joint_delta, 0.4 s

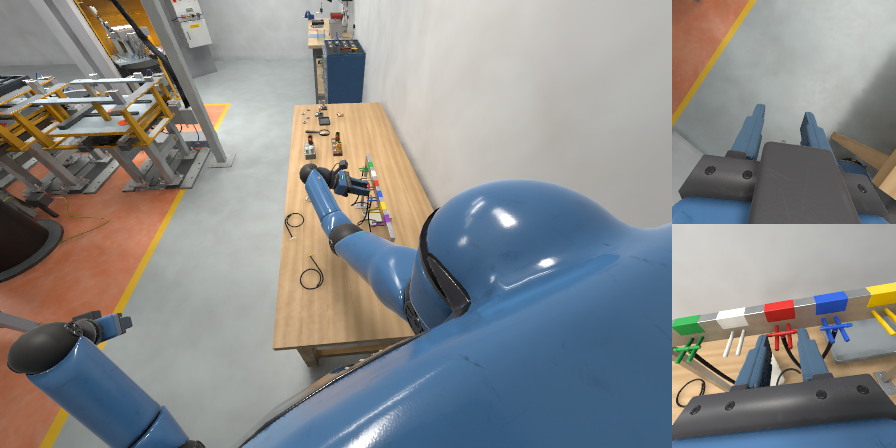R joints 15 44 51 -69 -108 -89, 547 -547 297, -50 -78 -37, -85 53 1, 34. L joints 10 13 120 0 -100 -20, 567 300 274, 52 9 -85, -13 -98 -18, 47. Torso joints 778. Base. Head -38 50. Camera 91 -47 880, 51 -39 -77, -61 -79 0

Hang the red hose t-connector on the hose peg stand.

R500501498500500501513 B500500500
